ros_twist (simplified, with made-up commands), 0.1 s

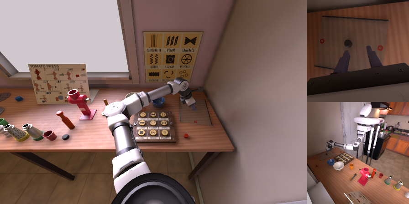R 777 -266 81, 8 -52 -85, -99 -17 1, 45. Base. Head 0 43. Camera 253 0 608, 73 0 -68, 0 -100 0

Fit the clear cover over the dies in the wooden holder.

twist: {linear: {x: 0.098, y: -0.122, z: -0.058}, angular: {x: -0.08, y: 0.02, z: -0.32}}
gripper: {position: 0.045}
cmd_vel: {linear: {x: 0.000, y: 0.000}, angular: {z: 0.00}}
head: {pan: 0.00, tilt: 0.00}
